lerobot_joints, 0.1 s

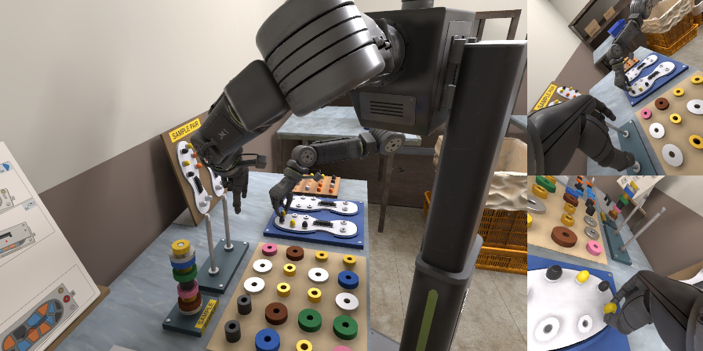R joints 17 16 -57 91 37 -53 -25, 364 60 39, 1 1 -100, 27 96 1, 4, tips 12 26 104, 14 48 103, 6 38 53, -8 36 47, -18 35 43. L joints 72 113 -105 133 108 -36 -59, 261 341 238, 0 0 -100, -54 84 0, 38, tips 13 -5 104, 12 -73 105, 5 -36 63, -9 -33 55, -18 -33 50. Torso joints 875. Base. Camera -195 780 572, 61 -69 -40, -76 -65 -3
{"right_j1.pos": 16.8, "right_j2.pos": 15.5, "right_j3.pos": -57.1, "right_j4.pos": 91.4, "right_j5.pos": 37.3, "right_j6.pos": -52.7, "right_j7.pos": -25.3, "right_grip.pos": 5, "right_thumb_x.pos": 11.9, "right_thumb_y.pos": 26.2, "right_thumb_z.pos": 103.8, "right_index_x.pos": 13.8, "right_index_y.pos": 48.1, "right_index_z.pos": 103.0, "right_middle_x.pos": 5.8, "right_middle_y.pos": 37.5, "right_middle_z.pos": 52.7, "right_ring_x.pos": -8.4, "right_ring_y.pos": 35.9, "right_ring_z.pos": 47.1, "right_little_x.pos": -18.2, "right_little_y.pos": 35.2, "right_little_z.pos": 43.2, "left_j1.pos": 72.4, "left_j2.pos": 113.4, "left_j3.pos": -105.4, "left_j4.pos": 133.0, "left_j5.pos": 108.2, "left_j6.pos": -36.0, "left_j7.pos": -58.9, "left_grip.pos": 47, "left_thumb_x.pos": 12.6, "left_thumb_y.pos": -4.6, "left_thumb_z.pos": 104.3, "left_index_x.pos": 12.4, "left_index_y.pos": -73.5, "left_index_z.pos": 105.2, "left_middle_x.pos": 5.5, "left_middle_y.pos": -36.2, "left_middle_z.pos": 62.6, "left_ring_x.pos": -8.8, "left_ring_y.pos": -33.4, "left_ring_z.pos": 55.2, "left_little_x.pos": -18.3, "left_little_y.pos": -32.6, "left_little_z.pos": 49.9, "t1.pos": 875.0, "forward.pos": 0.0, "left.pos": 0.0, "turn_left.pos": 0.0}

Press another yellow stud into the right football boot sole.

{"right_j1.pos": 16.6, "right_j2.pos": 15.3, "right_j3.pos": -57.4, "right_j4.pos": 89.8, "right_j5.pos": 37.4, "right_j6.pos": -51.9, "right_j7.pos": -26.0, "right_grip.pos": 0, "right_thumb_x.pos": 15.4, "right_thumb_y.pos": 50.4, "right_thumb_z.pos": 93.8, "right_index_x.pos": 17.2, "right_index_y.pos": 28.4, "right_index_z.pos": 93.7, "right_middle_x.pos": 5.8, "right_middle_y.pos": 37.5, "right_middle_z.pos": 52.1, "right_ring_x.pos": -8.6, "right_ring_y.pos": 35.8, "right_ring_z.pos": 46.8, "right_little_x.pos": -17.8, "right_little_y.pos": 34.8, "right_little_z.pos": 43.6, "left_j1.pos": 72.6, "left_j2.pos": 113.3, "left_j3.pos": -105.1, "left_j4.pos": 132.8, "left_j5.pos": 108.4, "left_j6.pos": -36.4, "left_j7.pos": -58.8, "left_grip.pos": 46, "left_thumb_x.pos": 12.2, "left_thumb_y.pos": -3.9, "left_thumb_z.pos": 104.3, "left_index_x.pos": 12.2, "left_index_y.pos": -74.2, "left_index_z.pos": 105.3, "left_middle_x.pos": 5.5, "left_middle_y.pos": -36.2, "left_middle_z.pos": 62.7, "left_ring_x.pos": -8.8, "left_ring_y.pos": -33.4, "left_ring_z.pos": 55.3, "left_little_x.pos": -18.1, "left_little_y.pos": -32.6, "left_little_z.pos": 50.0, "t1.pos": 873.7, "forward.pos": 0.0, "left.pos": 0.1, "turn_left.pos": 0.0}
